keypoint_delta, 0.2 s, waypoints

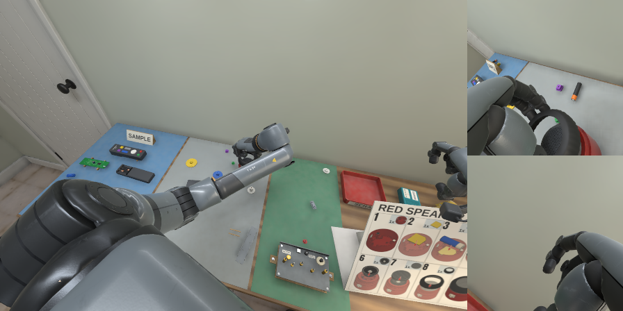R 458 352 261, 28 87 41, 19 -46 87, 26, tips 17 17 108, 27 75 109, 6 44 74, -13 40 67. L 57 596 525, 0 100 1, 76 1 -65, 70, tips 16 -3 124, 27 -89 125, 6 -89 124, -14 -43 56. Base. Camera 1516, 0 74 67, 100 0 0

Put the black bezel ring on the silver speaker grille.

R500500500499502496500498504t500500500i500500500m500500500r500500499 L501506500489500510512500491t502470498i499515500m500515498r500500500 B500500500
